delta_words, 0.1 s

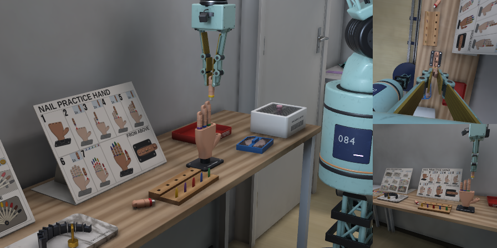R 86 334 1691, 0 100 -2, -82 1 57, 16. Camera 623, 0 28 96, 100 0 0

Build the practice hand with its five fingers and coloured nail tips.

R right 2 down 38 away 5 tipaway 1 close 16
